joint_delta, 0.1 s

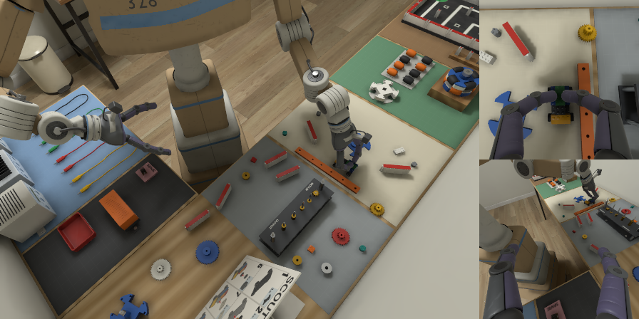R joints 38 45 -42 106 -72 16 136, 304 -117 240, -15 82 -55, 98 8 -16, 126, tips 0 -74 146, 0 74 147. L joints 9 10 -4 81 16 -64 111, 461 406 35, 42 27 -87, 54 -84 0, 6, tips 0 12 130, 0 -11 131. Torso joints 634. Base. Camera 842 12 865, -52 7 -85, 26 96 -8

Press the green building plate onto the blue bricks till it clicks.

L500499501495499505500494t500498500i500505500
